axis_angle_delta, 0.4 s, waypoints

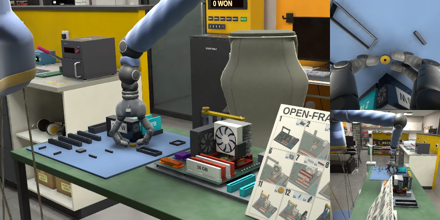R 674 -208 16, 0 1 -100, -24 97 1, 29, tips 0 -26 159, 15 25 160, -15 25 160. Base. Camera -961 -948 577, 91 34 -24, 34 -94 -4

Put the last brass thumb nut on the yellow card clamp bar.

position: 0.0 0.1 0.0; rotation: -0.66 -0.52 0.54 0.1; gripper: 2.0; thumb: 0.0 0.5 0.0; index: 0.0 -0.5 0.0; middle: 0.0 -0.5 0.0
base: 0.0 0.0 0.0
